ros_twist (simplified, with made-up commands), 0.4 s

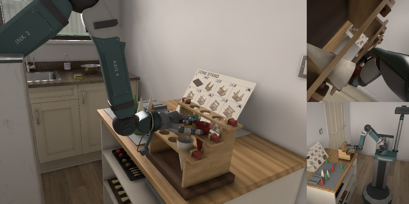R -50 -575 189, -70 -71 -7, 71 -70 3, 34, tips 15 13 125, 15 81 126, 7 44 72. Base. Camera -538 -133 473, 83 -46 -31, -48 -88 4

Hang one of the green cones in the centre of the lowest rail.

twist: {linear: {x: 0.048, y: 0.049, z: 0.044}, angular: {x: 0.00, y: 0.00, z: 0.08}}
gripper: {position: 0.034}
thumb: {thumb_x: 0.000, thumb_y: 0.000, thumb_z: 0.000}
index: {index_x: 0.000, index_y: 0.000, index_z: 0.000}
middle: {middle_x: 0.000, middle_y: 0.000, middle_z: 0.006}
cmd_vel: {linear: {x: 0.000, y: 0.000}, angular: {z: 0.000}}
